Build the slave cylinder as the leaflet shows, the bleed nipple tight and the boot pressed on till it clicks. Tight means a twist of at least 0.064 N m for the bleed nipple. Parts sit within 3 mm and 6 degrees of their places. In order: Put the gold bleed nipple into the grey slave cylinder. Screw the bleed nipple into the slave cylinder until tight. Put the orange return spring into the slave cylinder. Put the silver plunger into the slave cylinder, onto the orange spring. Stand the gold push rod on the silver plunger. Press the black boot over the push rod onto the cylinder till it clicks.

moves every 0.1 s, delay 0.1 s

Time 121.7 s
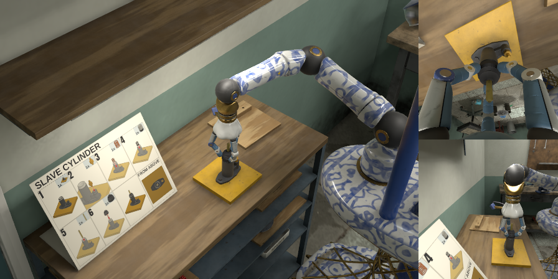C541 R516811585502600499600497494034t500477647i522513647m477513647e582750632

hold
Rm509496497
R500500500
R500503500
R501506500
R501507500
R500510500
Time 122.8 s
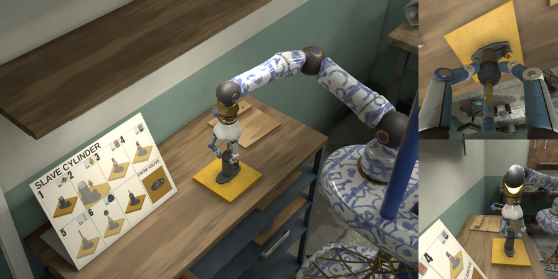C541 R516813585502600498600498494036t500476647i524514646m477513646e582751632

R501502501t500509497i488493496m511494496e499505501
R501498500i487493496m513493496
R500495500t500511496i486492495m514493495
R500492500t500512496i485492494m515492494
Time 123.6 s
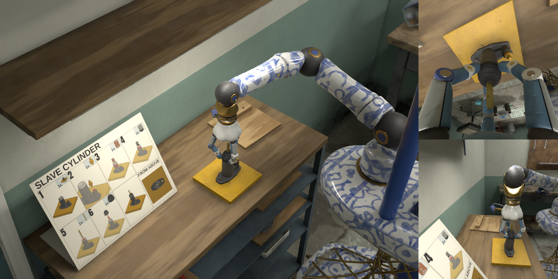C541 R516812585502600499600497494035t500476647i523513647m477513647e582751632

Ri482491492m517491492
R500498500t500513494i482492491m518490491
Rt500510496i486493494m514492494
R500499500t500503499i495498498m505497498
R500500500t500499500i501500500m499500500
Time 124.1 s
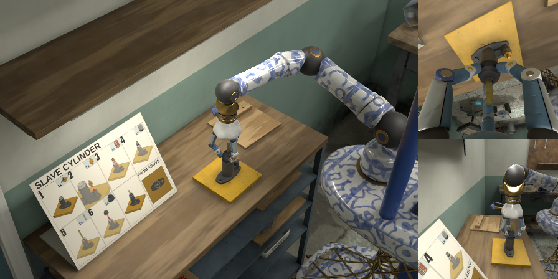C541 R516812585502600499600498494033t500477647i522512647m477513647e582751632

Rt500499500i501500500m499501500
R501499500t500498500i501501500m499501500
R501490500t500498500i502501500m498501500
R500478500t500494500i504503500m496502500
R500465500t500493500
R500459500
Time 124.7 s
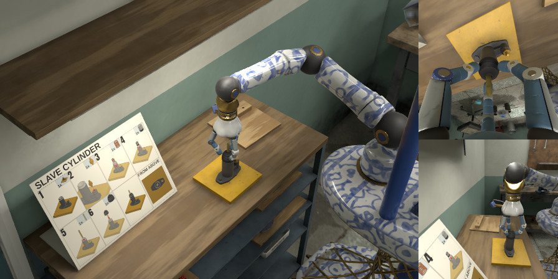C541 R516806585502600499600498494042t500472647i526514647m474515647e583747631

R501465500501500504500e507485499
R501476500501500509500
R501484500501500514500
R502486500502500517500
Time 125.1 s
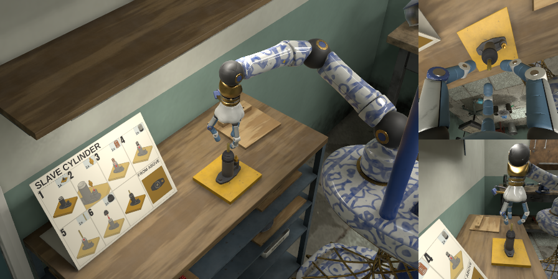C541 R516793585494600499600506494047t500468647i528515647m472516647e588741632

R502487500502500518500
R502488500502500518500
R502487500501500519500
R503487500501501519500
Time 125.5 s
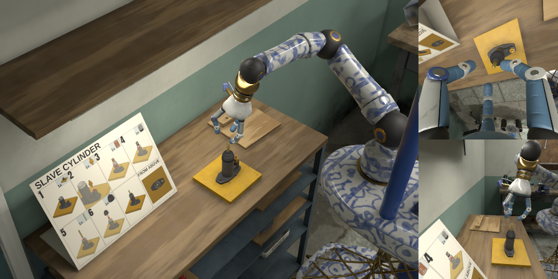C541 R516788585468595502595532494048t500468647i528515647m472516647e599736638

R502486501502501518500e524496512
R502486500502500518500
R501486500502500518500
R502487500502500518500
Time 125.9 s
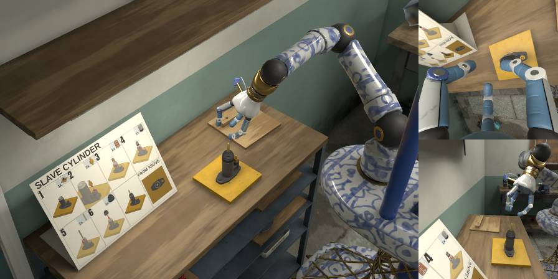C541 R516782585447585503584553494048t500468647i528515647m472516647e606735642

R502487500502500518500
R501487501502500518500e517503508
R501488501501500517500
R501491500501500514500
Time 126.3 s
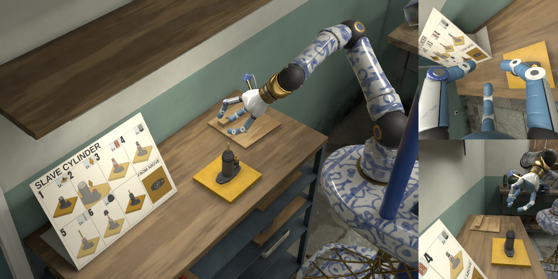C541 R516776585427568505568573496048t500468647i528515647m472516647e615734645

R501494500501500508500
hold
hold
hold
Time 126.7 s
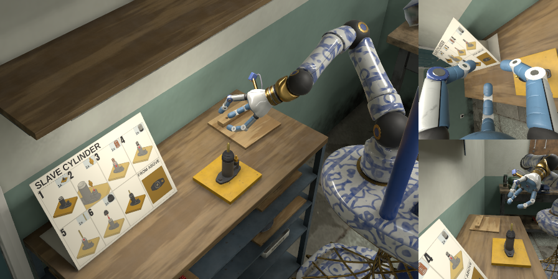C541 R516773585418558505557582497048t500468647i528515647m472516647e617735646

hold
hold
hold
hold
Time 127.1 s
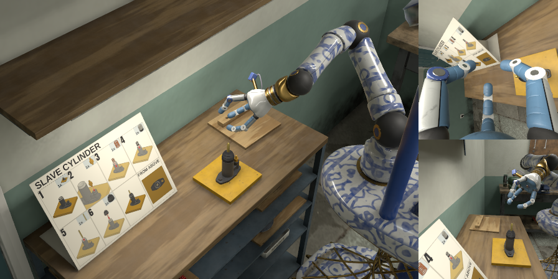C541 R516773585418558505558582497048t500468647i528515647m472516647e617735646

hold
hold
hold
hold
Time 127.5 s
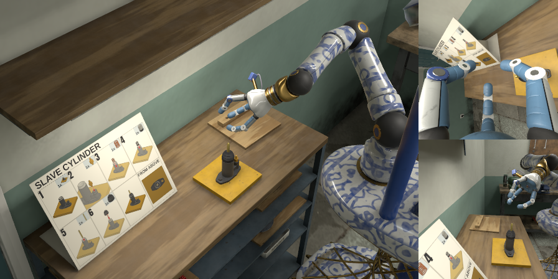C541 R516773585418558505558582497048t500468647i528515647m472516647e617735646

done
